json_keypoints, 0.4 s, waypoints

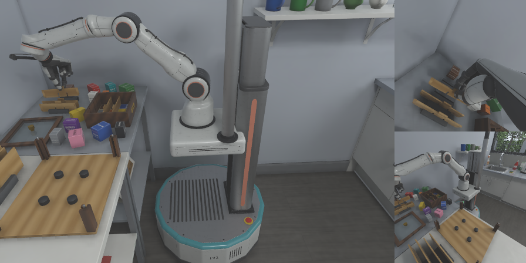R 754 -223 901, 0 -7 -100, 1 -100 7, 0, tips 21 57 177, 34 76 178, 8 77 178, -14 58 86, -30 57 77. Base. Camera 106 1062 1441, -3 -83 -55, -100 5 -1
{"arm": {"points": [754.0, -214.1, 1020.3, 754.3, -212.6, 899.9, 754.4, -232.6, 901.3], "thumb": [21.1, 57.4, 176.8], "index": [34.0, 76.3, 178.3], "middle": [8.4, 77.2, 177.6], "ring": [-13.6, 57.7, 85.5], "little": [-29.5, 57.2, 76.9]}, "base": [0.0, 0.0, 0.000]}

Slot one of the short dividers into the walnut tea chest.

{"arm": {"points": [717.3, -207.1, 1053.4, 716.8, -205.2, 933.0, 724.3, -223.7, 934.4], "thumb": [24.3, 82.2, 167.3], "index": [31.0, 63.2, 173.0], "middle": [7.8, 66.2, 171.9], "ring": [-14.7, 58.9, 80.9], "little": [-30.0, 58.7, 73.0]}, "base": [-0.1, 0.1, 0.000]}
